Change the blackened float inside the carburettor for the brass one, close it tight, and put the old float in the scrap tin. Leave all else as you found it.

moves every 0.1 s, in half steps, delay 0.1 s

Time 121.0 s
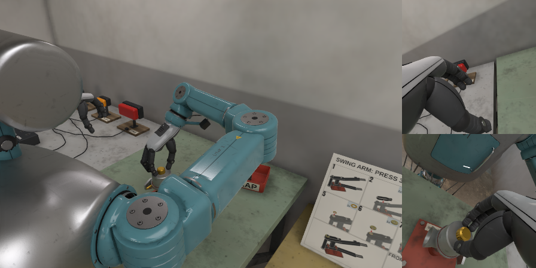C528 R471621425499600500424499435029t515525624i521569625m504569626e528572383 L413604468529595514484519403070t516496624i522411625m504411625e331597423

R499500501500426497500
R501500501501470496500
hold
hold
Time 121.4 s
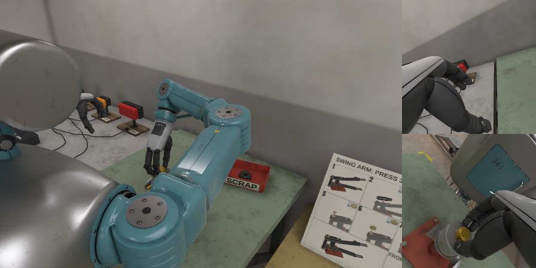C528 R471621425500600500458500409029t515525624i521569625m504569626e516572391 L413604468530595514483519403070t516496624i522411625m504411625e330597422

R499500501
Rt500504500i500495500m500494500
R500502500
Rt500504500i500495500m500494500
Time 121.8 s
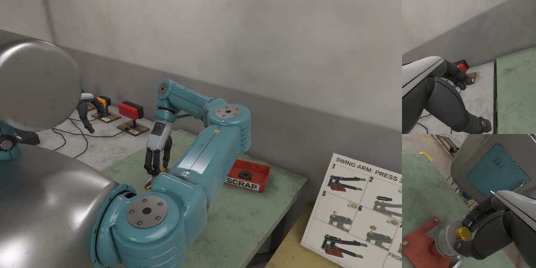C528 R471621425501600500458500409025t515526624i521567626m504567626e516571391 L413604468530595514483519403070t516496624i522411625m504411625e330597422

Rt500504500i500494500m500494500
Ri500499500m500494500
R500500500500502500500t500499500i500498499m500499499
R501500501500510500500t500506498i499494498m500498498
